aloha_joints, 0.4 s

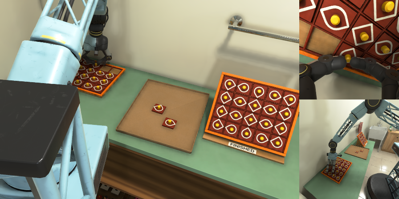R joints 8 59 19 85 -18 31 -84, 850 99 27, 12 12 -98, -20 97 10, 5, tips 0 -17 158, 30 111 167, 0 12 160, -30 113 167. Torso joints 539. Camera -283 -245 772, 76 4 -64, 9 -100 4
[0.134, 1.022, 0.336, 1.489, -0.318, 0.549, -1.474, 0.04, 0.000, -0.017, 0.158, 0.030, 0.111, 0.167, 0.000, 0.012, 0.160, -0.030, 0.113, 0.167, 0.539]

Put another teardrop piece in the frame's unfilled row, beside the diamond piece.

[0.134, 1.023, 0.336, 1.488, -0.318, 0.548, -1.475, 0.05, 0.000, -0.018, 0.158, 0.030, 0.111, 0.167, 0.000, 0.013, 0.160, -0.030, 0.113, 0.166, 0.539]
